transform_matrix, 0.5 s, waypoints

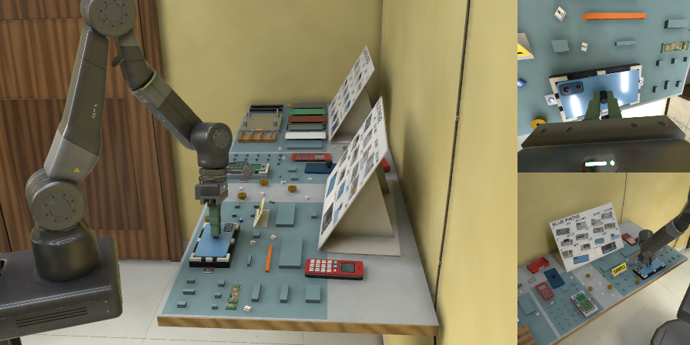R 412 -43 46, -9 -27 -96, -36 -89 28, 12. Base. Camera 222 -1244 712, 23 89 -39, 96 -26 -4
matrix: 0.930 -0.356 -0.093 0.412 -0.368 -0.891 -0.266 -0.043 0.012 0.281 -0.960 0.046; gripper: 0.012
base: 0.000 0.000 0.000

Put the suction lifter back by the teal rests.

matrix: 0.930 -0.357 -0.088 0.412 -0.368 -0.893 -0.260 -0.043 0.014 0.274 -0.962 0.053; gripper: 0.000
